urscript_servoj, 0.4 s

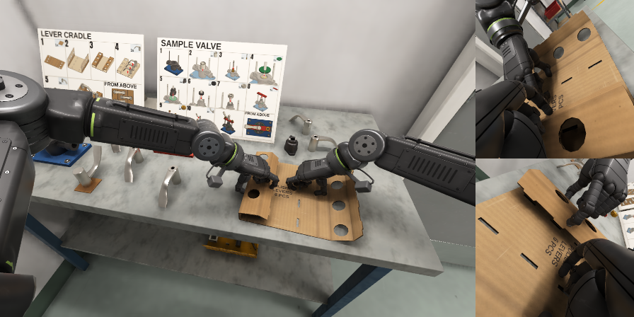R joints 85 41 -97 90 113 -52 -48, 520 -87 881, 1 0 -100, 6 100 0, 29, tips 13 11 91, 13 68 91, 5 36 62, -8 34 55, -18 33 50. L joints 105 38 -121 108 107 -23 -16, 486 35 908, 4 -11 -99, -30 95 -11, 42, tips 13 -2 98, 13 -75 98, 5 -37 62, -9 -34 55, -18 -33 50. Torso joints 674. Base. Camera 132 17 1349, 71 14 -69, 20 -98 0
servoj([1.4834, 0.7104, -1.6851, 1.5784, 1.9718, -0.9040, -0.8376]) # right
rq_move(164) # right
set_thumb([0.013, 0.011, 0.091]) # right
set_index([0.013, 0.068, 0.091]) # right
set_middle([0.005, 0.036, 0.062]) # right
set_ring([-0.008, 0.034, 0.055]) # right
set_little([-0.018, 0.033, 0.050]) # right
servoj([1.8378, 0.6631, -2.1114, 1.8790, 1.8714, -0.4070, -0.2808]) # left
rq_move(124) # left
set_thumb([0.013, -0.002, 0.098]) # left
set_index([0.013, -0.075, 0.098]) # left
set_middle([0.005, -0.037, 0.062]) # left
set_ring([-0.009, -0.034, 0.055]) # left
set_little([-0.018, -0.033, 0.050]) # left
set_torso([0.674])
set_base([0.000, 0.000, 0.0000])

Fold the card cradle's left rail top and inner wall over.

servoj([1.4675, 0.7086, -1.6896, 1.5690, 1.9720, -0.8959, -0.8473]) # right
rq_move(155) # right
set_thumb([0.017, 0.009, 0.091]) # right
set_index([0.012, 0.070, 0.092]) # right
set_little([-0.017, 0.033, 0.049]) # right
servoj([1.8321, 0.6584, -2.1074, 1.8720, 1.8729, -0.4060, -0.2831]) # left
rq_move(134) # left
set_thumb([0.013, -0.006, 0.097]) # left
set_index([0.013, -0.076, 0.098]) # left
set_little([-0.017, -0.033, 0.050]) # left
set_torso([0.673])
set_base([0.000, 0.000, -0.0004])
